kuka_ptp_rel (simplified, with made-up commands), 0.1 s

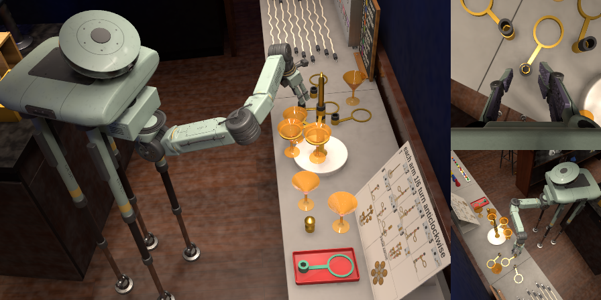R joints -2 108 -84 90 -85 82 42, 627 466 945, 21 25 -95, 78 -62 1, 49. Torso joints 596. Base. Camera 1097 -1020 2209, -35 62 -70, 91 38 -12

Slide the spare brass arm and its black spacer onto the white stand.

PTP_REL {A1 2.24, A2 0.10, A3 0.16, A4 4.26, A5 -3.32, A6 -2.85, A7 3.34}
